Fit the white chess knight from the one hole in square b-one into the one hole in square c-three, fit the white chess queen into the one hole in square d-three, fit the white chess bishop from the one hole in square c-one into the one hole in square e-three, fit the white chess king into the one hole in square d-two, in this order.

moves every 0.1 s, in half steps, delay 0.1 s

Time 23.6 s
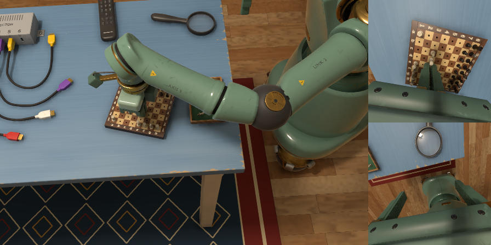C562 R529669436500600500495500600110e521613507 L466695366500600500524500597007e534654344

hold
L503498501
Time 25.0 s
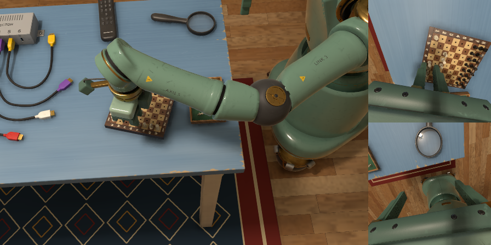C562 R529669436500600500495500600110e521613507 L464689358500600500524500597016e533651345

L503512501
L503524501
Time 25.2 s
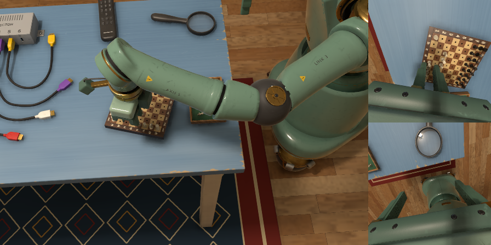C562 R529669436500600500495500600110e521613507 L464690358500600500524500597016e534651344

L500526500
L500520500
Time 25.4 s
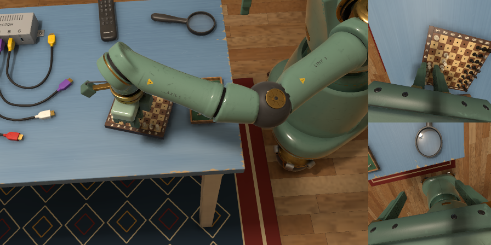C562 R529669436500600500495500600110e521613507 L464693358500600500524500597016e534653344

L501510502
hold
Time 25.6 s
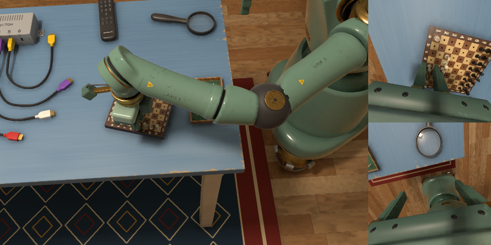C562 R529669436500600500495500600110e521613507 L464694358500600500524500597016e534654344

hold
L502498499500500500484
hold
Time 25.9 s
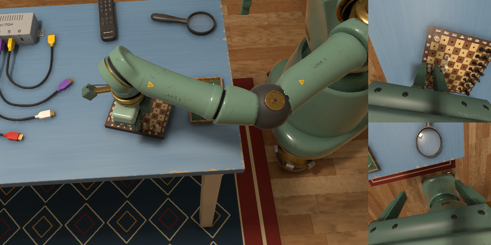C562 R529669436500600500495500600110e521613507 L464694358500600500524500597016e534654344

hold
hold
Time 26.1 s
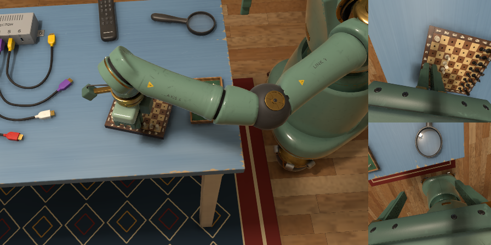C562 R529669436500600500495500600110e521613507 L464694358500600500524500597005e534654344

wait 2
L501490502
L501482502
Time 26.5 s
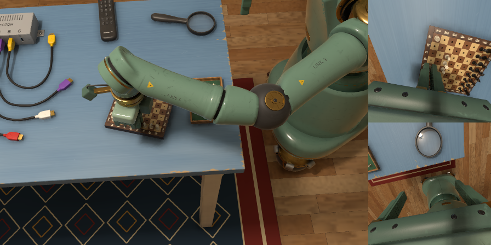C562 R529669436500600500495500600110e521613507 L464694358500600500524500597005e534654344

L501472502
L503466501500496500500
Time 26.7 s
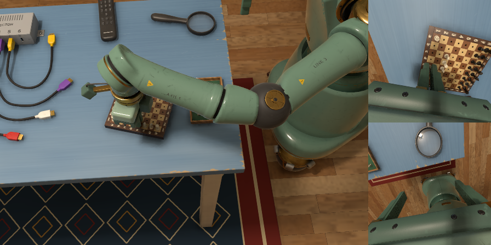C562 R529669436500600500495500600110e521613507 L464692358500600500524500597005e534652344

L501468502500482500500
L498474504500464500500
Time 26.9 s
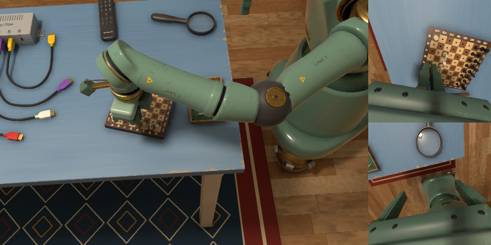C562 R529669436500600500495500600110e521613507 L464688358500600500521500598005e533650345

L497482506500434500500
L496488509500410500500
